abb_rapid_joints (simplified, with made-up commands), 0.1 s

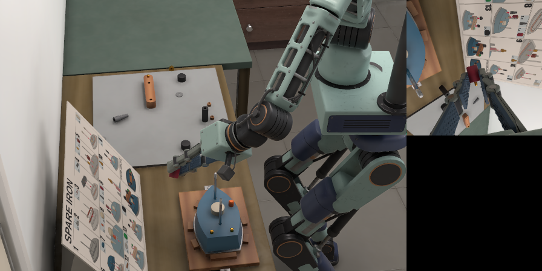R joints -72 35 -15 102 -51 50 -6, 458 358 950, 66 -26 -71, 75 30 59, 20. Torso joints 321. Base. Camera 420 1418 1988, -1 -75 -66, -100 1 1
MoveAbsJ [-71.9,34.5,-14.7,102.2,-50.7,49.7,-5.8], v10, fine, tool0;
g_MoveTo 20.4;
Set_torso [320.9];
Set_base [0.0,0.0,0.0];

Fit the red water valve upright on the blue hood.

MoveAbsJ [-74.3,37.5,-13.0,97.9,-51.6,57.1,-12.6], v200, fine, tool0;
g_MoveTo 9.0;
Set_base [-0.1,0.0,0.0];
